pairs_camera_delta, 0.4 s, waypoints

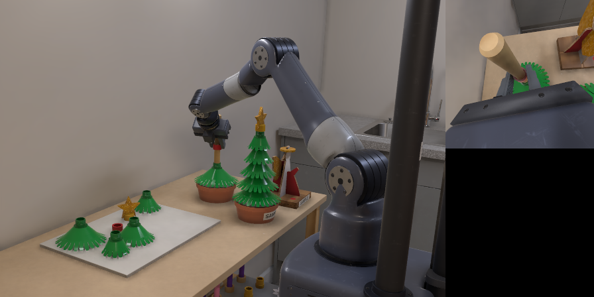R -18 -15 1723, 19 53 83, 95 11 -29, 28. Base. Camera 588, 3 -97 -24

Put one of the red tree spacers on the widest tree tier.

position x=-2 y=+42 z=+9 rotation rx=-0.1 ry=-0.1 rz=+0.0 grip=-28 | base forward=+0 left=+0 turn_left=+0.0
